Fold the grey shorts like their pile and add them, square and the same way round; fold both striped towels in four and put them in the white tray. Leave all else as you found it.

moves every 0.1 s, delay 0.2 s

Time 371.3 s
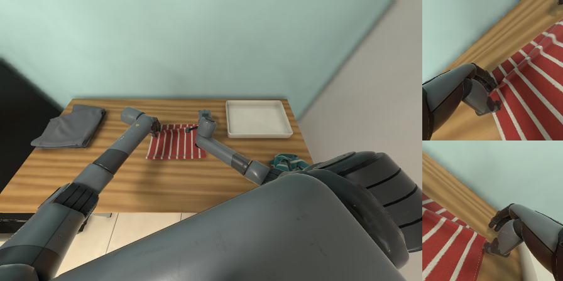C558 R489655384495597524493476597039t517519623i526574625m506575624r485575621e555616285 L423661368500598483502483402032t517477623i526429624m506429625r485429621e411595264 E478558

R496494511484495503500e495489527
R495496512484496503500
R495496513484496503500
R494497514484496504500
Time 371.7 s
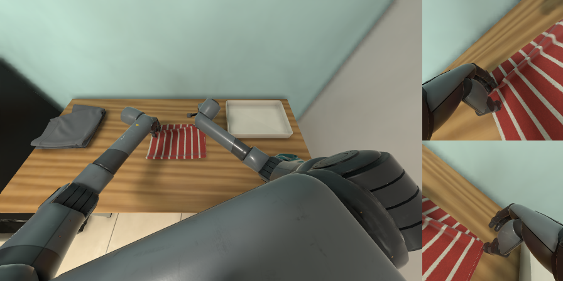C558 R487651387490599503487496599039t517519623i526574625m506575624r485575621e554613293 L423661368500598483502483402032t517477623i526429624m506429625r485429621e411595264 E478558

R492498515484496504500
R491498516484495503500
R491498517485496503500
R491499516486497503500
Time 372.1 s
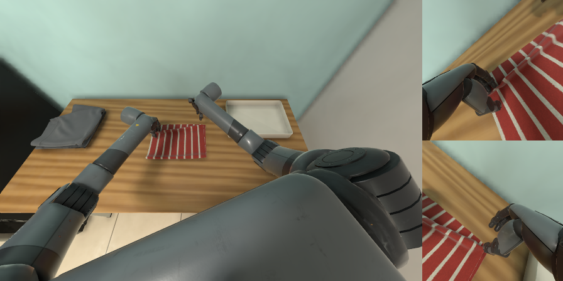C558 R484650393485596477480520596039t517519623i526574625m506575624r485575621e547606305 L423661368500598483502483402032t517477623i526429624m506429625r485429621e411595264 E478558

R493500512490497502500
R495499508494498501500
R498500504497499501500
hold
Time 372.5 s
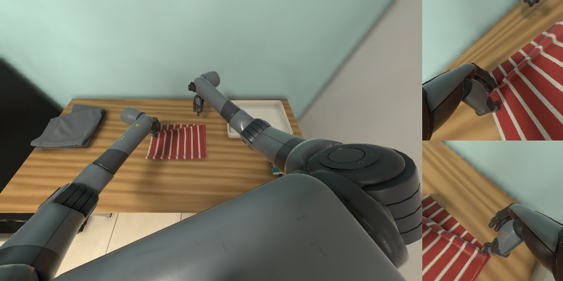C558 R480650398483588456473538588039t517519623i526574625m506575624r485575621e537594317 L423661368500598483502483402032t517477623i526429624m506429625r485429621e411595264 E478558

hold
hold
hold
hold
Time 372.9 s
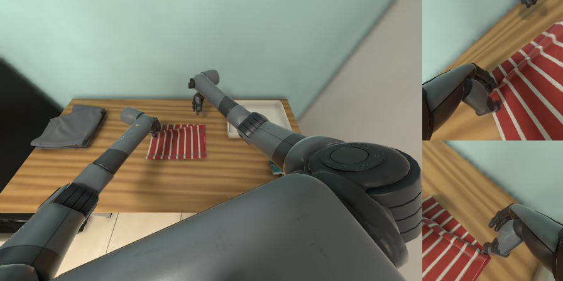C558 R480650399482587454472541587039t517519623i526574625m506575624r485575621e535591319 L423661368500598483502483402032t517477623i526429624m506429625r485429621e411595264 E478558

hold
L500501499502500500500
L500503499503500500500
L500505498505500500500
L500505498506500500500
